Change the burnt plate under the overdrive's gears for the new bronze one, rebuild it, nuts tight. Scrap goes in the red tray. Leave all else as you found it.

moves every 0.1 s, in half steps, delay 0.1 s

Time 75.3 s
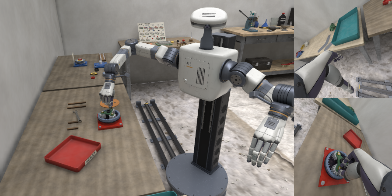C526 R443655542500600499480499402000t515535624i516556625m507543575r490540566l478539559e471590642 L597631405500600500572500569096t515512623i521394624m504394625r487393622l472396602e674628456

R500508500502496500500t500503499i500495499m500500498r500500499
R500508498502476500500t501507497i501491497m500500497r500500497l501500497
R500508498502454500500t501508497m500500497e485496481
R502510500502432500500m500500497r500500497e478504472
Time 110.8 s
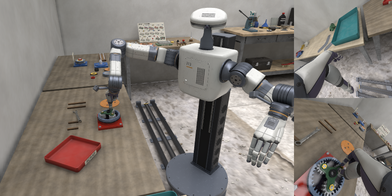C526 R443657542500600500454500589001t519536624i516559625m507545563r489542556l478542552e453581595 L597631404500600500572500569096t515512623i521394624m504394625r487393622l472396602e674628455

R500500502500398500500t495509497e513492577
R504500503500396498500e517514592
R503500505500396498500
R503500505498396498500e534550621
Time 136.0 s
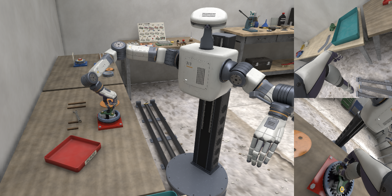C526 R444658541500600500596500527002t515535624i516560625m506544573r490540564l479539558e453587600 L597631404500600500572500569096t515512623i521394624m504394625r487393622l472396602e674628456

Rt502506498i501494498m500500497r500500497
Rt501503499i500497499m500500497r500500497l500501498
R500500502500496500500m500500497r500501498
R500498502500480500500t502504499l500501499
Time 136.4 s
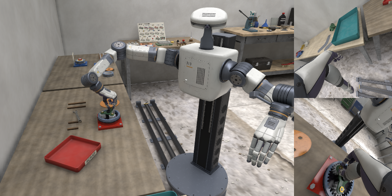C526 R444658541500600500596500528003t514534624i516560625m506544569r490540560l479540555e453587600 L597631404500600500572500569096t515512623i521394624m504394625r487393622l472396602e674628456

R502498502500460500500r500502500
R502498500500432500500
R502500502500410500500
R502500500500398500500
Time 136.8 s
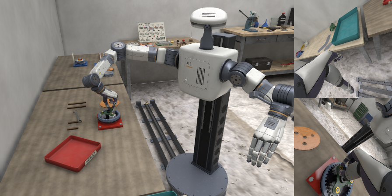C526 R444657542500600500581500558003t516534624i516559625m506544567r490542560l479541554e453586596 L597631405500600500572500569096t515512623i521394624m504394625r487393622l472396602e674628456

R500498500500396500500t499505499
R500498500500396500500t499506498i501497499r499500499e502480486
R500498500500396500500t498507498i501495499m500500499l500500499
R500498500500396500500t497508498i501493498m500500498r500501498
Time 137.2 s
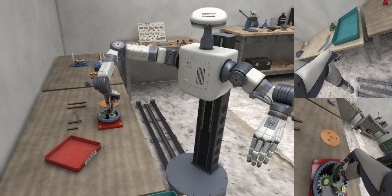C526 R444657542500600500524500597002t518534624i516560625m506544567r490542560l479541554e453584591 L597631405500600500572500569096t515512623i521394624m504394625r487393622l472396602e674628456

R502500500500396500500i501492498m500500497r500501498l500501498
R502500502500396500500t496509497i501492497r500501498e505482529
R502500502500396502500m500501498r500501498l500501498
R500498500500396500500t498508498i501493498m500501498
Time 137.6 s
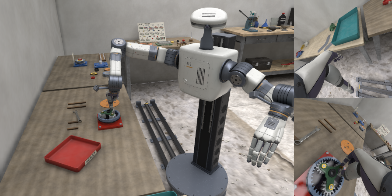C526 R444657542500600500455500589001t517535624i516559625m506544564r490543557l478542552e453581594 L597631404500600500572500569096t515512623i521394624m504394625r487393622l472396602e674628456

R500500500500396500500t498509497i502492497
R500500500500396500500t497509497i502490497
R502500502500396500500e519530603
R501500504500396500500t495508497i501492498r500500499e527548614
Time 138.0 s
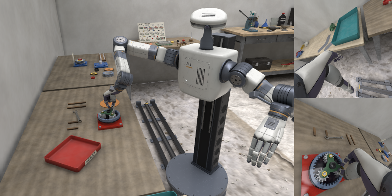C526 R443657541500600500407500538000t519536624i517558625m506545563r490543556l478542551e455580606 L597631404500600500572500569096t515512623i521394624m504394625r487393622l472396602e674628455

R501500504500396500500
R499500506500396500500
R499502506498398500500
R497502506498400500500
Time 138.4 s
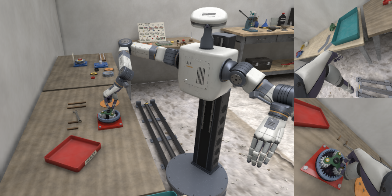C526 R444657541500600501405500468000t518537623i517557625m506545563r490543556l478542551e462588627 L597631404500600500572500569096t515512623i521394624m504394625r487393622l472396602e674628456

R497502506498406498500
R495500505498420500500t494505498i501492497
R493500507498436500500
R493500507498462500500t497505499i500494498
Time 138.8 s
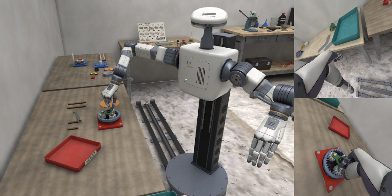C526 R445657541499600501441500419000t519540623i517555624m506545563r490543556l478542551e470593641 L597631404500600500572500569096t515512623i521394624m504394625r487393622l472396602e674628456

hold
R491502507t496503499i500497499
R491500505t496501500i500498499m500500501r500500501l501499501
R491498505500502498500m500499502r500499502l501499502
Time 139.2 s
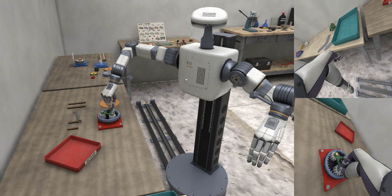C526 R445656541499600500452500412000t520542622i516555624m506545563r490543556l478542551e471594643 L597631404500600500572500569096t515512623i521394624m504394625r487393622l472396602e674628456

R491498505
R493496503t497502499i501497499m500500502
R496494501t498504499i501496499m500500501
R496494501t498503499i500497499m500501499r499501499l500501499
